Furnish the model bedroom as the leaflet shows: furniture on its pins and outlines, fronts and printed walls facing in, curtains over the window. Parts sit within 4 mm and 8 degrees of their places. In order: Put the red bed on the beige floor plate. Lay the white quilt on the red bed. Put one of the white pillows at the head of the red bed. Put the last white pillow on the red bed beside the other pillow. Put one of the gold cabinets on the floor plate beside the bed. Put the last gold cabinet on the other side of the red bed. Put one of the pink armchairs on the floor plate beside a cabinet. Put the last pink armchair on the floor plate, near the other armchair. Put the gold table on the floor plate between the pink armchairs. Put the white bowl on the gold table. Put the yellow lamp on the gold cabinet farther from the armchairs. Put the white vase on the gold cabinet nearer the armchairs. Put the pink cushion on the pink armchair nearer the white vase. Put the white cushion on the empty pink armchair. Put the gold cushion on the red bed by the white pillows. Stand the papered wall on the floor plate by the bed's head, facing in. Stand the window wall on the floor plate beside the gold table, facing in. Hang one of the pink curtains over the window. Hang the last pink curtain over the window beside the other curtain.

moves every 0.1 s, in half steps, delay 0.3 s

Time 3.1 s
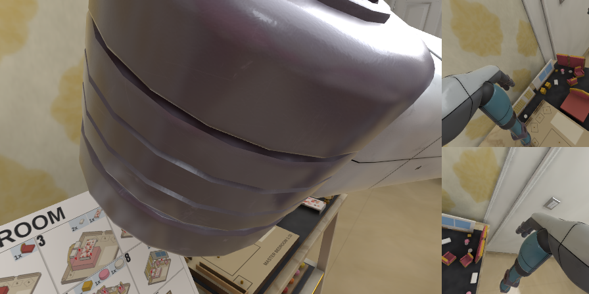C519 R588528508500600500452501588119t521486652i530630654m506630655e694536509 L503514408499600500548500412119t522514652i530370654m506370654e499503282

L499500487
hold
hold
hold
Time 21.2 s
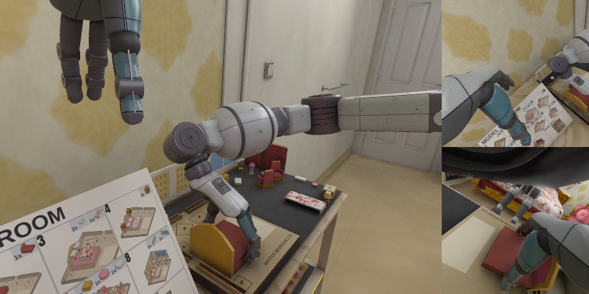C519 R509605387503600502578499437119t521489653i530630653m506629655e579542453 L466513333500600500564500423119t522514652i530370654m506370654e501493204

R522444522500544500500t500501500m500494499e555476549
R534454534500566500500m500491499e586486567
R539468539497574501500m500489500e604498571
R539482539497578501500m500489500e612502566
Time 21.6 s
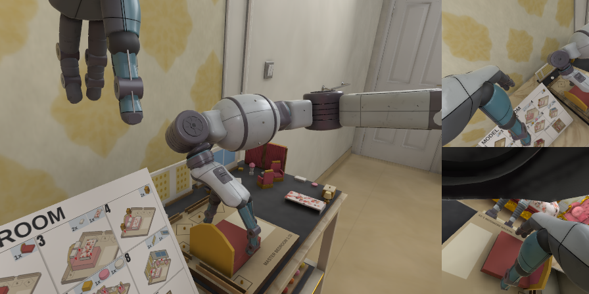C519 R510598388504600502572499431116t522490653i530626655m506628655e580539455 L466513333500600501564500423119t522514652i530370654m506370654e501493204

R539490537497578501500m500489500e619502561
R540494535497578501500m500489500e624502554
R539496537497576501500t500509502i500495502m500499501e627498549
R540496538499576502500t500523503i500485503m500498500e626494542
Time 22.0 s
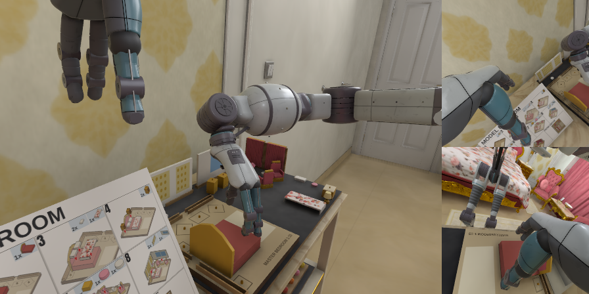C519 R518592395504600501528500404111t521490653i530628654m506614654e599537468 L466513333500600501564500423119t522514652i530370654m506370654e501493204

R540498538499578502500t500504500i500497500m500498500e626490535
R539500537498578503500t500500499i500500499m500495500e624484529
R539502537498576503500t500497498i500503497
R540502535499576502500t500506499i500500497m500498500
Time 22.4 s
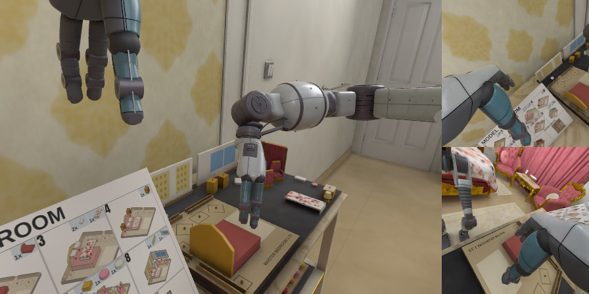C519 R525591402504600499476500403089t522504655i530616657m506609655e623535478 L466513333500600501564500423119t522514652i530370654m506370654e501493204

R540500535499576502500t500510500
R540500535501578503500t500510500i500497499
R540502535501576503500t500504500i500493500e586490500
R540502535502576501500t500503500i500490500
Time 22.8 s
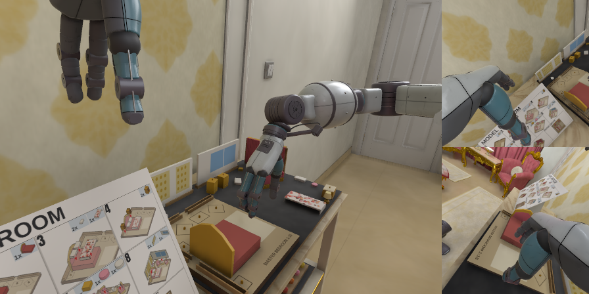C519 R533591410502600498429500430086t522504653i529616655m506604655e646532483 L466513333500600501564500423119t522514652i530370654m506370654e501493204

R539502537502576501500t500505500i500497501m500498500
R537504536502578501500t501519499i500491501m500494499
R537502536502576501500t499500500i500498500m500501500
R538502534503576499500t499495500i500499499m500502500e519518495
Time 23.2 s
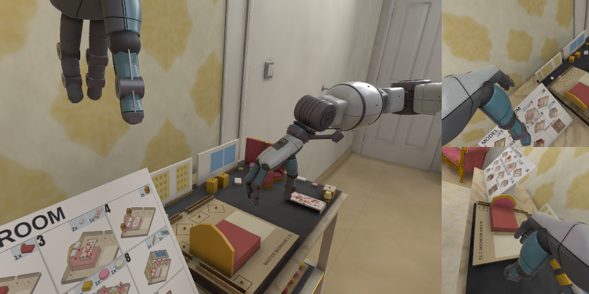C519 R541592417501600497403500476075t522511653i529608655m506604655e664530483 L466513333500600501564500423119t522514652i530370654m506370654e501493204

R538502534503576499500t499491500e505516496
R538504534503578499500t500496500i500499500e492520498
R538504534503578499500e480524498
R537504536502576497500e468520500
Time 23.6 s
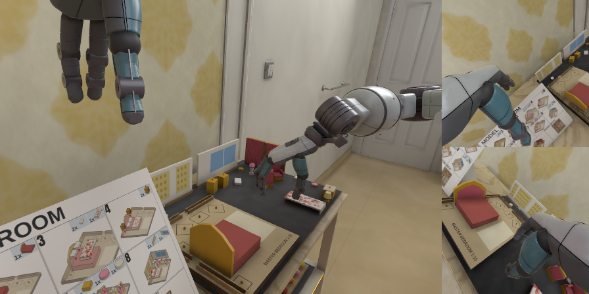C519 R548592424499600497404500529070t521514654i529606655m506604654e672535481 L466513333500600501564500423119t522514652i530370654m506370654e501493204

R537504536502576497500
R537504536502576497500
R538506534503578495500e454528499
R538508534503578495500e450508503
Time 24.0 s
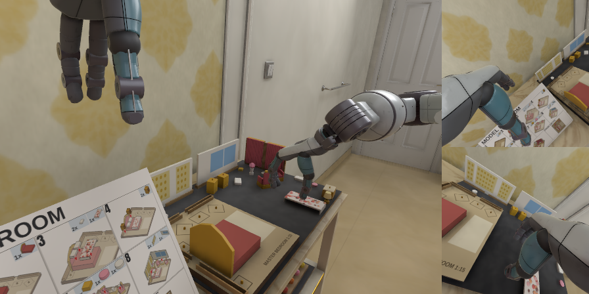C519 R556593431498600498432500574072t521512653i529604655m506604654e671539481 L466513333500600500564500423119t522514652i530370654m506370654e501493204

R537510536503576495500e448474509
R536512533500574496500e450438514
R535512535500572496500e451410515
R535516535500572496500e456414511
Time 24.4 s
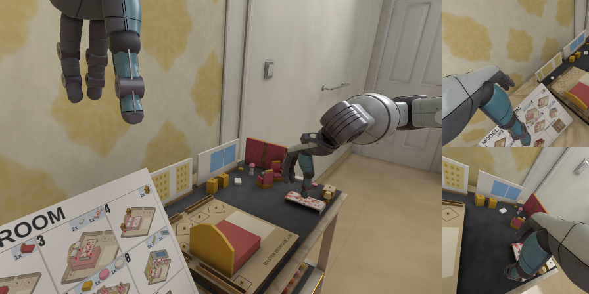C519 R564594438498600499480501598072t521512653i529604655m506604654e664543480 L466513333500600500564500423119t522514652i530370654m506370654e501493204

R535524535500574496500e463430508
R535536532499570495500e467448504
R527546525499554495500e473462503
R518546517500536496500e474470501
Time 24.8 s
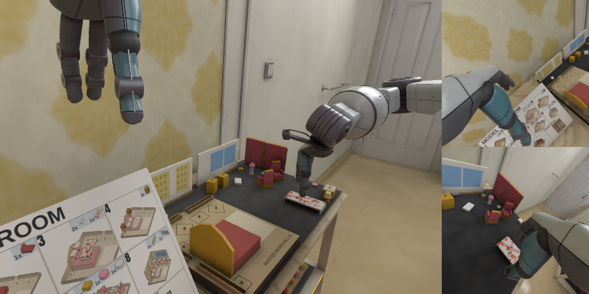C519 R571597445498600500530501595072t521512653i529604655m506604654e656529483 L466513333500600500564500423119t522514652i530370654m506370654e501493204

R509528508
hold
hold
R500500500
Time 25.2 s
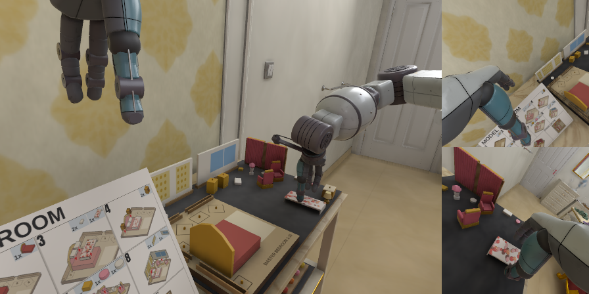C519 R576605450499600500561500579072t521512653i529604655m506604654e652521484 L466513333500600500564500423119t522514652i530370654m506370654e501493204

hold
R499512502498500499500e491490499
R497526501e478480498
R497534501e478486498
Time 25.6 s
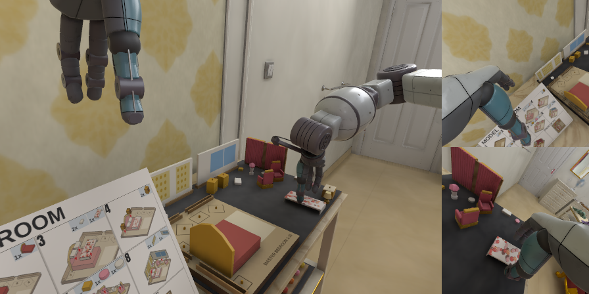C519 R576605450500600500561500579072t521512653i529604655m506604654e651520484 L466513333500600500564500423119t522514652i530370654m506370654e501493204

R500532500
R502522501
hold
hold
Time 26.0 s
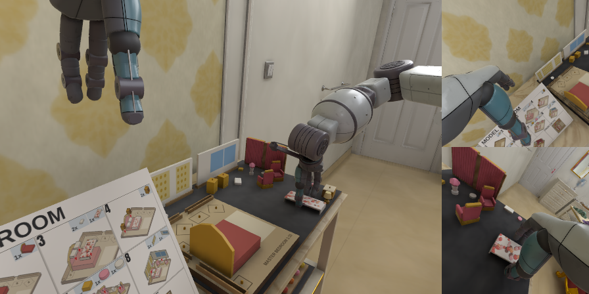C519 R575611450501600499561500579072t521512653i529604655m506604654e648518484 L466513333500600500564500423119t522514652i530370654m506370654e501493204

Rt500501500m500499500
Rt500504500i500496500m500496500
Rm500495500
Rt500504500m500495500
Rt500504500i500496500m500495500
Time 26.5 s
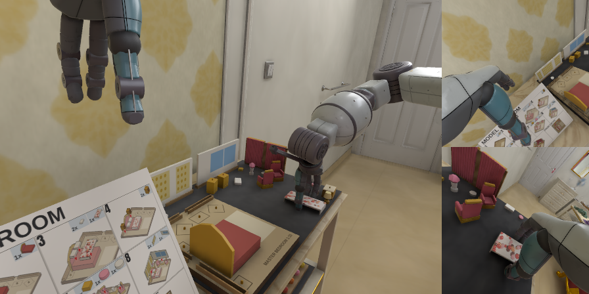C519 R576612450500600499561500579072t521512653i529604655m506604654e648519484 L466513333500600500564500423119t522514652i530370654m506370654e501493204

Rt500504500i500495500m500495500
Rt500504500m500495500
Rt500504500i501495500m500495500
Rt500499500i501495500m500501500
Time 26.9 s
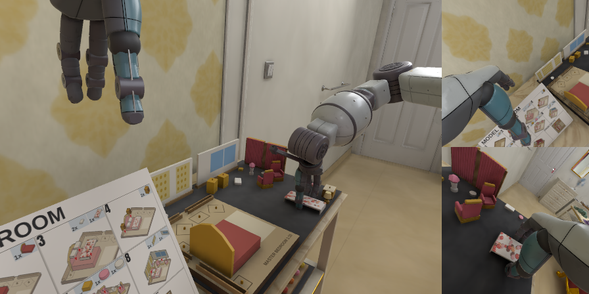C519 R576612450500600499561500579063t521516653i529601655m506598654e648519484 L466513333500600500564500423119t522514652i530370654m506370654e501493204

Ri500494500m500501500
Ri500494500
Ri500494500
Ri500493500
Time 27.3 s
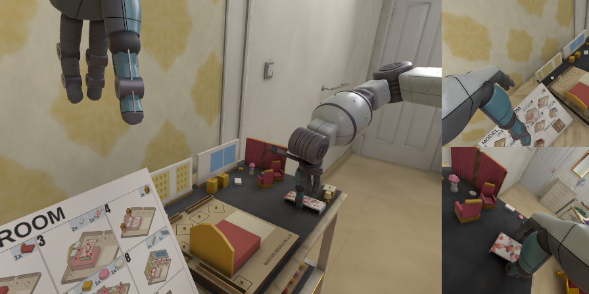C519 R576612450500600500561500579057t521519654i530597655m506594655e648519484 L466513333500600500564500423119t522514652i530370654m506370654e501493204

Rt500505499i500496499m500498499
Rt501512499i500493498m500496499
Rt501518498i500490498m500495499
hold
Rt501516498i500488498m500495499
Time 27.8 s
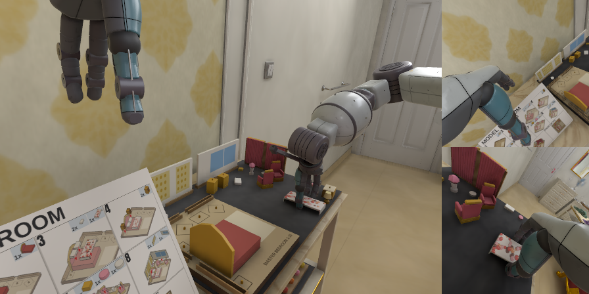C519 R576612450500600500561500579057t521517653i530593655m506595654e648519484 L466513333500600500564500423119t522514652i530370654m506370654e501493204

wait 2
R493476496501494498500
R486452489501484498500
R471438474503460499500e482454499
R459446459503440499500e472450497
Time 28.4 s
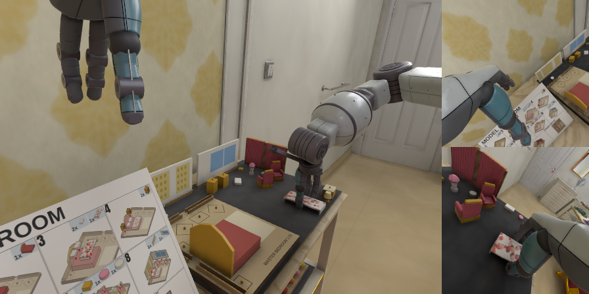C519 R576612450500600499561500579053t521520653i530593655m506594654e648519484 L466513333500600500564500423119t522514652i530370654m506370654e501493204

R448458451504426500500e465450496
R446470450504424500500e470458496
R446478450503422502500e480462495
R448484451502422504500e491468495
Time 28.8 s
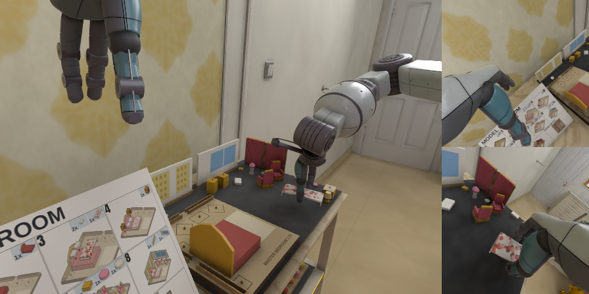C519 R570602446501600501539498592053t521520653i530592655m506594654e644511483 L466513333500600500564500423119t522514652i530370654m506370654e501493204

R448484451501422505500e502466497
R451490450501424505500e508474498
R450490452501424505500e518474501
R447488452501422505500e523476500 Le501496498
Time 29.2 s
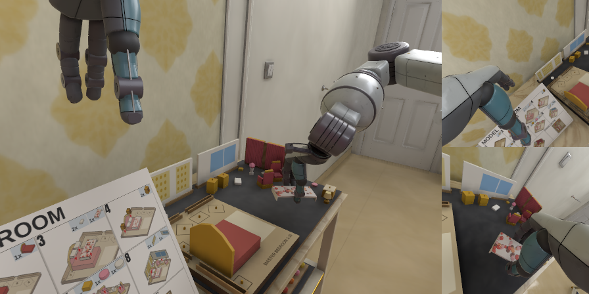C519 R559597436500600504486496599053t521520653i530592655m506594654e638503482 L466513333500600500564500423119t522514652i530370654m506370654e501493204

R450492452500422504500e530482501
R447486452498422508500e534474501
R451494453496422507500e531484499
R448490455498422508500e523476500
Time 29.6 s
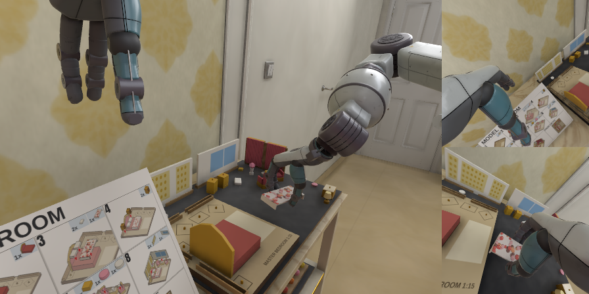C519 R549596425496600505437493578053t521520653i530592655m506593654e639498482 L466514333500600500564500423119t522514652i530370654m506370654e500494204

R448490455496422507500e507472492
R446488454496422507500e490458489 Le500500500
R447492452494422506500e468446483
R441484454494422506500e438418468
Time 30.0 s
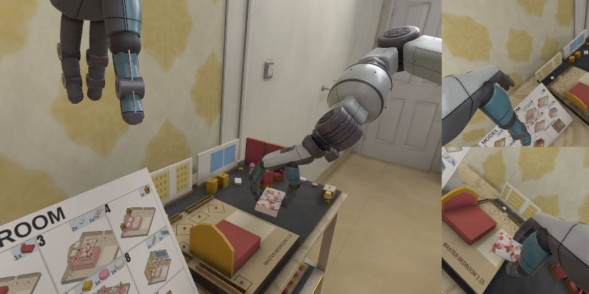C519 R538594415491600501406491534053t521520653i530592655m506593654e642492481 L467513333500600500564500423119t522514652i530370654m506370654e501493204

R446496454492424505500e405404449
R445494456492426505500
R444500458494426503500
R447510457493428500500
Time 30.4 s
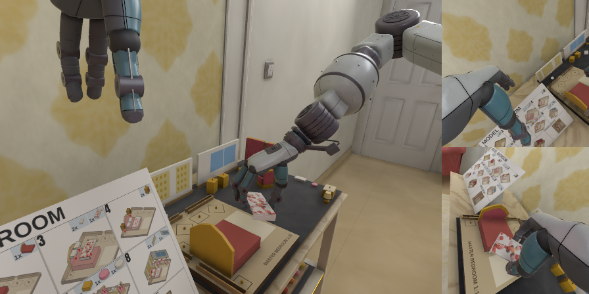C519 R528592405489599494403488480053t521520653i530592655m506593654e634480477 L466513333500600500564500423119t522514652i530370654m506370654e501493204

R458524466496444500500e387482436
R473536479496462500500e429526474
R489532491e468534500
R497514501498494499500e489518503
